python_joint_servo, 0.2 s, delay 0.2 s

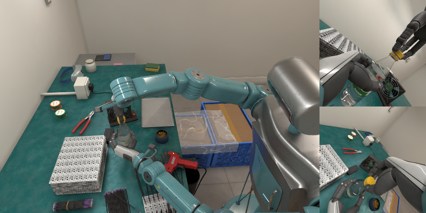R joints 127 5 -93 37 -116 112 -83, 708 -211 220, 0 0 -100, 24 -97 0, 24, tips 15 26 124, 24 64 125, 6 66 125. L joints 75 -8 -58 53 23 -5 108, 706 -214 121, 8 -100 0, -100 -8 -1, 49, tips 15 -14 124, 20 -77 125, 4 -78 125. Torso joints 113. Camera 602 406 780, -6 -77 -64, -100 7 1
right.servo_j([2.211, 0.083, -1.626, 0.646, -2.020, 1.952, -1.442])
right.gripper.move(0.024)
right.move_thumb(0.015, 0.026, 0.124)
right.move_index(0.024, 0.064, 0.125)
right.move_middle(0.006, 0.066, 0.125)
left.servo_j([1.314, -0.146, -1.013, 0.930, 0.409, -0.079, 1.879])
left.gripper.move(0.049)
left.move_thumb(0.015, -0.014, 0.124)
left.move_index(0.020, -0.077, 0.125)
left.move_middle(0.004, -0.078, 0.125)
torso.move(0.113)

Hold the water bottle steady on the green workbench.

right.servo_j([2.215, 0.194, -1.611, 0.866, -2.010, 1.915, -1.472])
right.gripper.move(0.029)
right.move_thumb(0.014, 0.023, 0.124)
right.move_index(0.024, 0.066, 0.125)
right.move_middle(0.006, 0.069, 0.126)
left.servo_j([1.312, -0.147, -1.010, 0.931, 0.406, -0.079, 1.877])
left.gripper.move(0.034)
left.move_thumb(0.017, -0.043, 0.117)
left.move_index(0.020, -0.056, 0.120)
left.move_middle(0.004, -0.067, 0.122)
